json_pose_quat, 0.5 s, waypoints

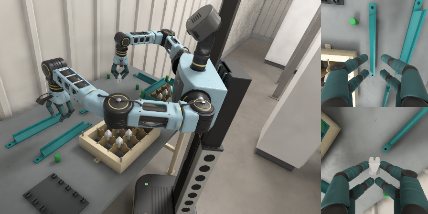R 404 -339 149, 1 -2 -100, 99 16 1, 18, tips 19 -17 131, 19 17 131, -19 8 128, -19 -8 127. L 600 85 150, 0 0 -100, 86 -50 0, 25, tips 19 20 131, 19 -20 131, -19 -20 131, -19 19 131. Base. Camera 302 798 760, -13 -81 -57, -98 4 17
{"right": {"position": [0.404, -0.339, 0.149], "rotation": [0.012, 0.647, 0.763, -0.004], "gripper": 0.018, "thumb": [0.019, -0.017, 0.131], "index": [0.019, 0.017, 0.131], "middle": [-0.019, 0.008, 0.128], "ring": [-0.019, -0.008, 0.127]}, "left": {"position": [0.600, 0.085, 0.150], "rotation": [0.000, -0.867, -0.499, -0.001], "gripper": 0.025, "thumb": [0.019, 0.020, 0.131], "index": [0.019, -0.020, 0.131], "middle": [-0.019, -0.020, 0.131], "ring": [-0.019, 0.019, 0.131]}, "base": [0.000, 0.000, 0.000]}

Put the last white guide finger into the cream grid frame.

{"right": {"position": [0.374, -0.209, 0.148], "rotation": [0.009, 0.529, 0.849, -0.001], "gripper": 0.004, "thumb": [0.019, -0.014, 0.130], "index": [0.019, 0.013, 0.130], "middle": [-0.019, 0.015, 0.130], "ring": [-0.019, -0.014, 0.131]}, "left": {"index": [0.019, -0.021, 0.131]}}
